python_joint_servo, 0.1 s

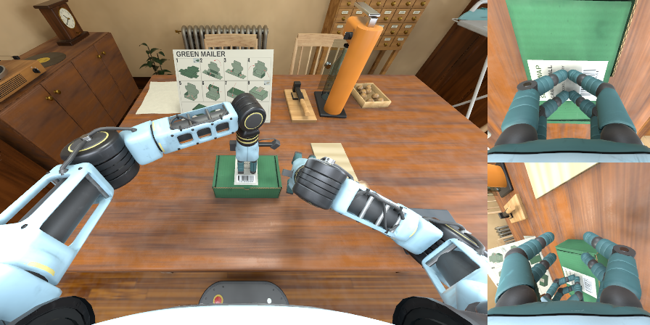R joints 34 39 -52 141 15 -113 -105, 423 -159 132, 62 -15 -77, -74 20 -64, 40, tips 19 -28 131, 19 28 131, -19 28 131, -19 -28 131. L joints 77 11 -83 81 76 -92 68, 480 -10 83, 1 0 -100, -100 0 -1, 0, tips 19 6 130, 19 -9 130, -19 -6 130, -19 7 130. Torso joints 625. Base. Head 0 52. Camera 128 -1 558, 62 0 -79, 0 -100 0
right.servo_j([0.592, 0.684, -0.900, 2.467, 0.269, -1.975, -1.828])
right.gripper.move(0.040)
right.move_thumb(0.019, -0.028, 0.131)
right.move_index(0.019, 0.028, 0.131)
right.move_middle(-0.019, 0.028, 0.131)
right.move_ring(-0.019, -0.028, 0.131)
left.servo_j([1.349, 0.200, -1.442, 1.414, 1.330, -1.614, 1.193])
left.gripper.move(0.000)
left.move_thumb(0.019, 0.006, 0.130)
left.move_index(0.019, -0.009, 0.130)
left.move_middle(-0.019, -0.006, 0.130)
left.move_ring(-0.019, 0.007, 0.130)
torso.move(0.625)
base.move(0.000, 0.000, 0.000)
head.move(0.001, 0.902)

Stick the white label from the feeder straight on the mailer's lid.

right.servo_j([0.589, 0.733, -0.763, 2.418, 0.414, -1.997, -1.840])
right.move_index(0.019, 0.029, 0.131)
left.servo_j([1.353, 0.219, -1.431, 1.475, 1.342, -1.638, 1.231])
left.move_thumb(0.019, -0.010, 0.120)
left.move_index(0.019, 0.014, 0.115)
left.move_middle(-0.019, 0.018, 0.113)
left.move_ring(-0.019, -0.017, 0.114)
